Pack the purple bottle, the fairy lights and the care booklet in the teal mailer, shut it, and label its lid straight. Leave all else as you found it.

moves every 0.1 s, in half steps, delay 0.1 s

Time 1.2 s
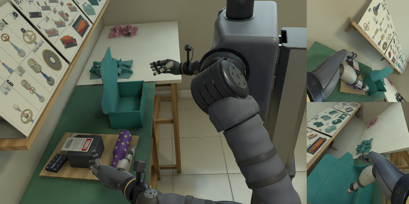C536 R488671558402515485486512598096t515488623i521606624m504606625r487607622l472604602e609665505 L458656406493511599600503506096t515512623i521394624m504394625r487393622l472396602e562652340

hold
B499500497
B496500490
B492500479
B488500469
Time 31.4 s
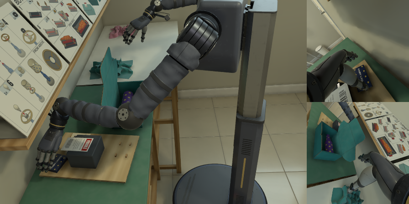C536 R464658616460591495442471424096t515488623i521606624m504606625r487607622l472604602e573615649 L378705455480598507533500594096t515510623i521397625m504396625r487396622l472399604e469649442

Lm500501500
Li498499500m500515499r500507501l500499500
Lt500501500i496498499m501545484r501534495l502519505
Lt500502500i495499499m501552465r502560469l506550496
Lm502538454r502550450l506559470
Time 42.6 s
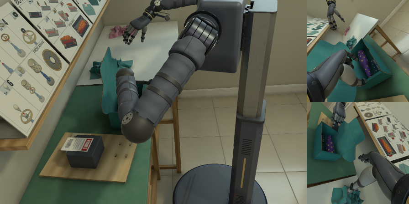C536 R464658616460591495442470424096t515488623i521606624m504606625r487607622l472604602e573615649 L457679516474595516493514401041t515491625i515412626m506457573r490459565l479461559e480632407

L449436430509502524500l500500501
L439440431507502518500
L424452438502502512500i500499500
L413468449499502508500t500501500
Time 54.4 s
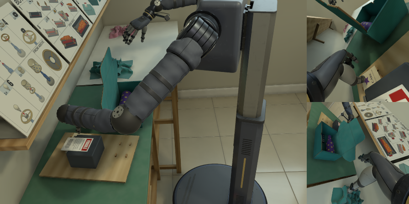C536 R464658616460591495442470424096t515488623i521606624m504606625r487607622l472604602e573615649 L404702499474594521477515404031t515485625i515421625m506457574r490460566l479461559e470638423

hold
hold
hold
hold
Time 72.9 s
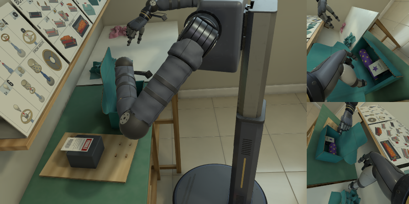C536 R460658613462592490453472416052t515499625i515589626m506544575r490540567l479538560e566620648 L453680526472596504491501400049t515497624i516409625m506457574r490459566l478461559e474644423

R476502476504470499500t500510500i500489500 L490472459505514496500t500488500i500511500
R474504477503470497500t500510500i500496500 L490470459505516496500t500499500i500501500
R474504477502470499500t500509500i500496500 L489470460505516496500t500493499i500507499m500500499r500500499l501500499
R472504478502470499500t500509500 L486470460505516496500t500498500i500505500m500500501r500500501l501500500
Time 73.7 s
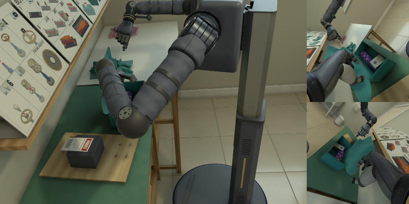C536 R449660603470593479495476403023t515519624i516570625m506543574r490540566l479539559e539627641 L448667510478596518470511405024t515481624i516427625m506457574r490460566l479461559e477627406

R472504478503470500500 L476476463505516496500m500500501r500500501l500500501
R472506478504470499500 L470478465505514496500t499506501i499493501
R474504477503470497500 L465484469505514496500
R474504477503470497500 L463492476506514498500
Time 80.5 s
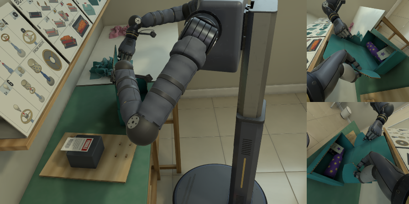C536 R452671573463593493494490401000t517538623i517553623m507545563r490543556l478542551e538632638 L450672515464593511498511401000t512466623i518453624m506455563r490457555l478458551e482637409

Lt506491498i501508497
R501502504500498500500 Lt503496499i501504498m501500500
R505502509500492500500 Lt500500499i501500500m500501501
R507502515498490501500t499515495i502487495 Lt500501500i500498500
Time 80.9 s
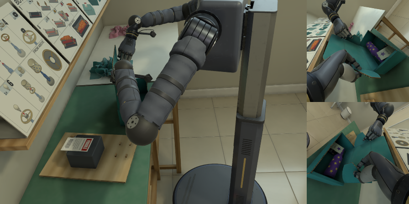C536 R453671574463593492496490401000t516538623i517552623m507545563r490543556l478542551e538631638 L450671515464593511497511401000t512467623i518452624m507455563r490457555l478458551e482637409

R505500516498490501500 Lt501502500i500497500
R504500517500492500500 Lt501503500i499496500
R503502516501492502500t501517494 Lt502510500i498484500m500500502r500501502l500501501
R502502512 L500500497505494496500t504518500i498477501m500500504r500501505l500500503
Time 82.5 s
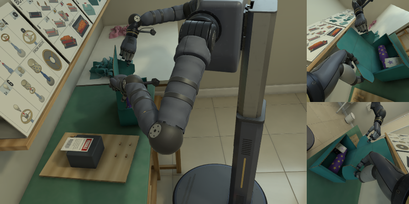C536 R454671578463592489504490401000t515539623i517552623m507545563r490543556l478542551e539631639 L452670509468590530529540413027t514483624i515425625m506457574r490460566l478461559e499636397

Lt501491499i500509499m500500498r500500497l501500498
Lt501486498i501514498m500500497
Lt501489498i500510498m500500497r500500497l501500497
Lt502496499i500502499m500500497r500500497
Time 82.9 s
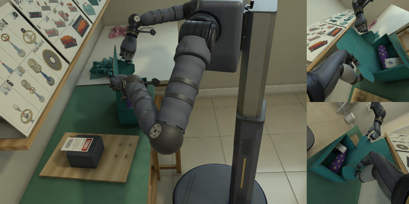C536 R454671578463592489504490401000t514539623i517552623m507545563r490543556l478542551e539631639 L452670509467590530529540413014t514475624i516433625m506457572r490460564l479461558e499636397

Lt502501500i500498500m500500497r500500497l500500498
L503500500501496502500t502503501i500496501m500500497r500500497l500500498
L511500504505486503500t501504501i499496501m500499498r500499498l500499498
L518502506508478507500r500499500l500499500
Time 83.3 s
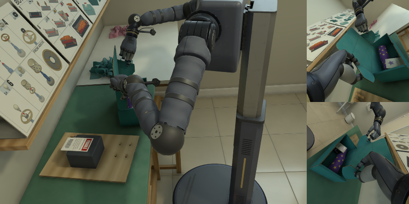C536 R454671578463592489504490401000t514539623i517552623m507545563r490543556l478542551e539631639 L453670509466589530530541414016t514475624i516431625m506457568r490460560l479460555e500637397

L521502507508474509500t501503500i499498500m500500502r500499502l500500502
L522502511505476509500t502496499i500506499
L523502520498488504500t502489498i501513497m500500501
L521504529492502499500t503482496i502518495m500500498r500500498l500500498
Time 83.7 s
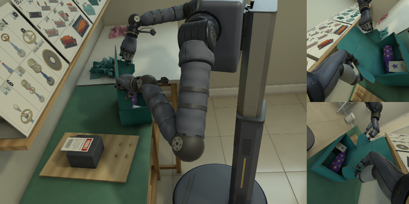C536 R454672578463592489504490401000t514539623i517552623m507545563r490543556l478542551e539631639 L457671511457586528542546422017t514477624i515432625m506456569r490459562l478460556e514650403

L516504536486514498500t502482496i502515496m500500497l501499498
L511504532483520498500t502486496i501510497m500500497r500500497l501499498
R500500500500498500500t503517493 L505502519t502494499i500502500m500500497r500499497l500499498
Lt502495499i500502500
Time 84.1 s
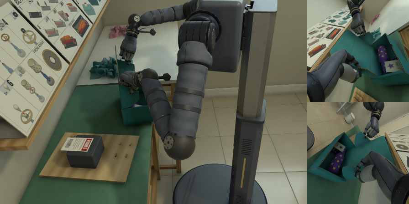C536 R454671578463592489504490401000t514539623i517552623m507545563r490543556l478542551e539631639 L460672517459589523534538414000t515464621i517447621m506456566r490459559l479459554e508654409

R502500499 Lt501497500i500500501m500499498r500499498l500499498
L500500500500500500500t501494498i500503499r499499498
L501500504496504501500t501500500i500499500m500499498
L503502510492510499500t501498500i500501500l500500499
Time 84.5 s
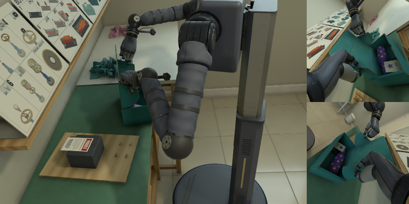C536 R454672578463592489505490401000t515539623i517552623m507545563r490543556l478542551e539631639 L460672518460589522533537413000t515463622i517447622m506455564r490457556l478458552e507654410

L503502513489514499500i500500501
R502498499 L504502512489514499500t501495499i500502500
L503502513484518500500t501498500i500500501
L502502512479524499500
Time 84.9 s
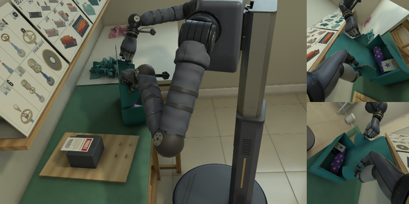C536 R454671578463592489505490401000t515539623i517552623m507545563r490543556l478542551e539631639 L461672520462591519525530408000t514463622i517447622m507455562r490457556l478458551e500653412

L501502507477524500500
L501502502480520503500t502497499i500501499
L502502499482512507500t502495499i500503499
R502500499 L503502497488504507500t502493498i501504498
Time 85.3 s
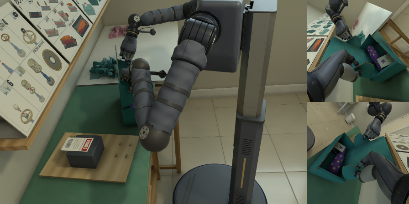C536 R454671578463592489505490401000t515539623i517552623m507545563r490543556l478542551e539631639 L461672521462592510509514401000t515463622i517447623m507455562r490457556l478458551e490650415

Lt501496499i500502499
Lt501494498i500504498
Lt501497499i500501500
L500500500t501498500
hold
L500500500498500501500t501495499i500503499
Lt501496499i500502500
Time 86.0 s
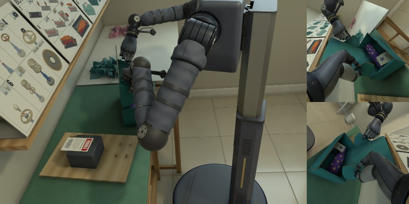C536 R454672578463592489505490401000t515539623i517552623m507545563r490543556l478542551e539631639 L461672520460592507508511401000t515463623i517447623m507455562r490457556l478458551e489651416

Lt501494498i500504499
Lt502492498i501506498
Lt502490497i502507497
Lt501493498i501505498
L500502500t501490496i501508496
R503500500497492503500 L503502503500498500500t502488495i501510495
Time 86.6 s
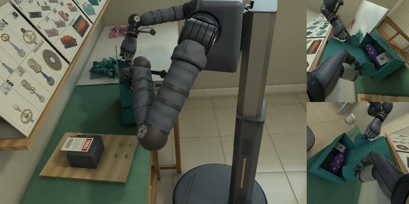C536 R454672578463592489505490401000t515539623i517552623m507545563r490543556l478542551e539631639 L461672520460591506508511401000t515462623i517448623m507455562r490457556l478458551e488651417

R505502503495482507500 L505502506503492503500t502487495
R515508506495482509500 L513508510503492510500t502486495i502511495
R523514507497490512500 L522514511501496520500
R527520504497498515500 L526518510497500525500
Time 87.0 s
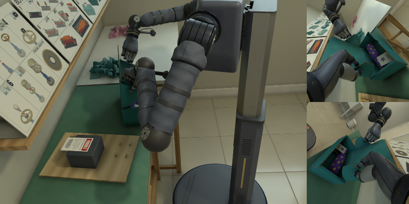C536 R456673579460590483515488402000t515539623i517552623m507545563r490543556l478542551e541632639 L462674521455589506512512401000t515461622i517448623m507455562r490457556l478458551e491653418

R525520503497500518500 L525518508497500525500
R522520502496500521500 L522520505498500522500
R521522504496500521500 L521520504496502521500
R524526504497502525500 L518524503496504527500
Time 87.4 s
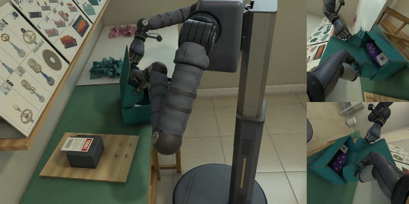C536 R461676579447583481517488402000t515539623i517552623m507545563r490543556l478542551e550634641 L467677522440580504510512401000t515461622i517448623m507455562r490457556l478458551e499659419

R525534503496504534500t503516493 L512532503496504534500
R521538501496508534500 L504534502496508534500
R514534499497510531500 L493532501497512531500
R506528498497512525500 L482528497497512525500
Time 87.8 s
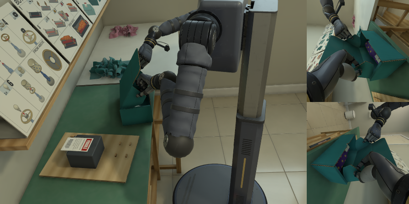C536 R465682580429568482515489402000t515539623i517552623m507545563r490543556l478542551e563636641 L469682523424565505502511401000t515461622i517448623m507455562r490457556l478458551e508661418

R500526497499512518500 L476524496498512520500
R497522497500512516500 L473520496500512516500
R498518494500510513500 L472516497501512514500
R499516496499510511500 L478514498500510513500
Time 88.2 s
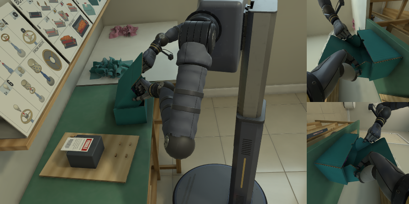C536 R465687580419558488508490401000t515539623i517552623m507545563r490543556l478542551e570640638 L464686522416553512492510401000t515461622i517448623m507455562r490457556l478458551e508658414

R497514497500508510500 L483512498500508510500t502489496i502509496
R499510498501504507500 L492508499499504506500t502487496i502511496
L496504501500502503500t501489496i501509496
L498502501t502487495i502511495
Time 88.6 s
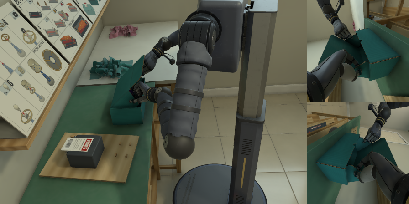C536 R465688579415552491504491401000t515539623i517552623m507545563r490543556l478542551e573643636 L461688522414548516487509401000t515461623i517448623m507455562r490457556l478458551e508657412

Lt502486495i503512495
Li503513495
Li501513494
R500504500501500502500 L500506500498500501500
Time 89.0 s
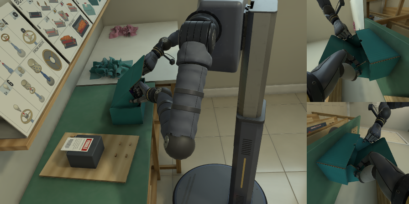C536 R465688579415552491504491401000t515539623i517552623m507545563r490543556l478542551e573643636 L461688522413547516487509401000t516461623i520448624m506455562r490457556l478458551e508657412

R503508500505502503500 L503510500497498503500
R503510500 L503510500496498501500
R503506500 L503506500
R497490503500500490500 L496490501498500491500
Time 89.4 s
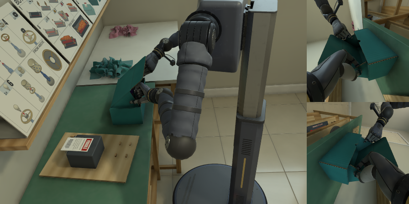C536 R465690579414551493503493400000t515539623i517552623m507545563r490543556l478542551e574643636 L461689522413547514487507401000t515461623i517448623m506455562r490457556l478458551e509657412

R489470506498498476500 L486472498498500476500
R481458508498498466500 L478460498498500466500
R475458507498500463500t503515495i502488495 L475460497498500463500i502512495
R477464506499502467500t502507498i501494498 L479466499499502467500t501493498i501506498
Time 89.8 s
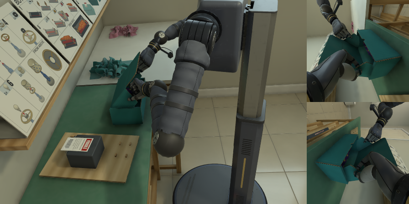C536 R463684580425565492503492400000t515539623i517552623m507545563r490543556l478542551e567637641 L459684521422561514489508401000t515461623i517448623m506455562r490457556l478458551e500653412

R483474504499502473500t500499500i500501500 L483476498499502473500t500501500i500499500
R490484503499500483500t500499500i500502500 L492484499499500483500t500502500i500499500
R497492503t500498500i500503500 L497490500t501503500i500497500
R512494498t500497500i499504500 L510494500500500497500t501503500i500497500
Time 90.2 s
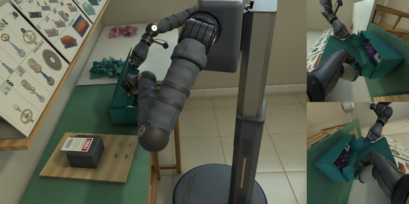C536 R460680581437577492501491400000t515537623i517554623m507545563r490543556l478542551e559633642 L456680521434573514490509401000t514464623i517447624m506455562r490457556l478458551e490647411

R529492497500500500500t500497500 L527494499t501500500i500499500
R546496496t501497499 L546496496t500509501i499490501m500501504r500500503l500501503
R557500498 L559500496t500509501i499488502r500501504
R545484508i500501500m500500501r500500501l500500501 L557506503t500509501i499489502m500501507r500502507l501502506
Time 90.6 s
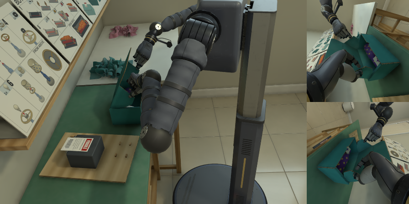C536 R467679581437577492501491400003t515533623i516557623m507545563r490543556l478542551e563630644 L463679521434574514490509401006t515469624i517440624m507456565r490458558l478459552e491647411

R516456526t500498501i500504501m500498504r500500503l500498504 L545514515l501501503e521528517
R490434542499500498500i499505502m500499507r500499503l500499503 L532512531i499498500m500500503r500499503l500500503
R473420550497500497500t500498501i499505501m500499504r500498506l501498505 L528502544i499499500m500500502r500500502l500500502
R462414551494502492500i499503501m500500502l500500503 L524486555m500500502r500500502
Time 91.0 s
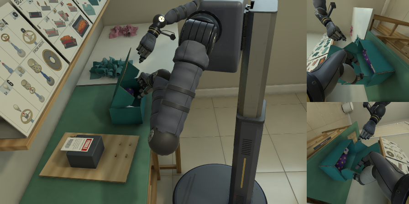C536 R470668587437577492500490400006t515531624i516562625m507543568r490542559l478540554e569624647 L472681525434574514490509401016t515475624i516432626m507457570r490459563l478460557e496653414

R455416549489504483500m500500502r500500504l500500503 L516474559m500500502r500501502
R435438531484506477500r500500502l500500502 L505464557499500496500m500500502l501500501
R414472508481506477500m499500502r500500502 L497458557498500488500m500500502
R408512481484508477500m499500502 L490456554497498484500m500500502
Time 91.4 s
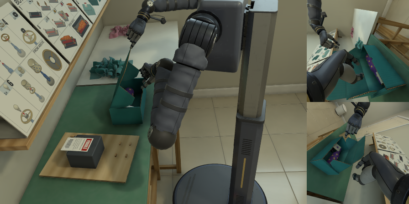C536 R459654595447584486496481402008t515530624i515564626m507543570r490541564l478540558e560621647 L475675537436575513490509401016t515476624i515431626m507457572r490460566l479460559e495663429

R417544461484508477500m500500502r500500502l501500501 L489454553498498481500l500501501
R433564451484508477500m500500502 L491452553498500481500
R443572448484508477500m500500502 L491452553498500481500
R450576448485508478500 L489454553498500481500
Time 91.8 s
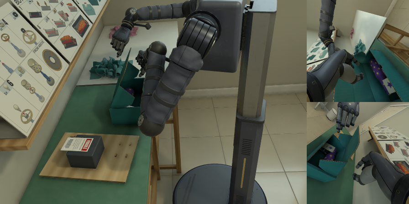C536 R442663587462590478486471405008t515530624i515564626m506543573r490541566l479539559e540629640 L473665549446583511492508401016t515476624i515431626m507457574r490460566l478461560e486665449

R453582445482506478500m500501501 L486454552499500480500
R456586445482506478500m500501501 L484456554498498481500e466476576
R459584446484508477500 L484460554499498483500e454462568
R464578449487508480500 L487468551499500483500e456460553
